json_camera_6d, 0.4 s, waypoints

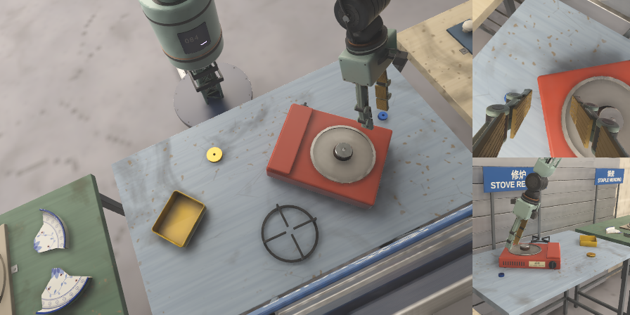R 403 -131 862, 41 57 71, -65 73 -21, 68. Camera 943, -14 -39 -91
{"arm": {"position": [0.403, -0.131, 0.862], "rotation": [0.637, 0.376, -0.673, -0.652, 0.729, -0.210], "gripper": 0.068}}

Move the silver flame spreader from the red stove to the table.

{"arm": {"position": [0.324, -0.056, 0.846], "rotation": [0.413, 0.279, -0.867, -0.755, 0.637, -0.155], "gripper": 0.068}}
